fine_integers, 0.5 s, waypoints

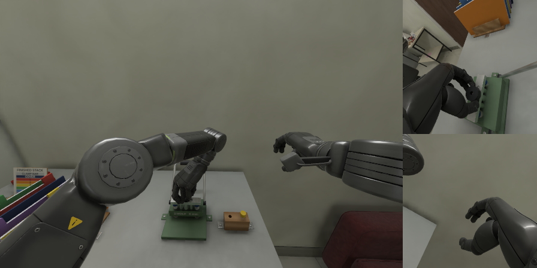R 542 -234 274, 56 -2 -83, 83 -2 56, 42, tips 15 18 124, 24 76 125, 6 75 125, -10 40 66, -21 39 60. L 553 64 113, -1 2 -100, 62 -78 -2, 28, tips 14 -25 124, 24 -69 126, 6 -67 126, -10 -41 66, -22 -39 60. Base. Camera 187 -1 487, 93 2 -36, 2 -100 -1
54155,-23398,27355,19084,18478,5575,4208,1473,1835,12412,2382,7553,12519,647,7533,12507,-996,4010,6623,-2110,3867,5998,55268,6435,11274,-29524,-10248,1,2793,1424,-2504,12448,2404,-6857,12554,647,-6735,12552,-1029,-4064,6571,-2157,-3878,5958,0,0,0

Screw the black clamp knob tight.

54131,-23313,27341,19084,18490,5565,4227,1482,1816,12414,2380,7559,12517,643,7581,12502,-1000,4017,6620,-2085,3858,6004,55215,6541,11210,-31272,2453,146,764,2137,-7447,9712,2053,-4131,11430,507,-4302,11299,-1024,-4063,6108,-2031,-3930,5541,4,5,0
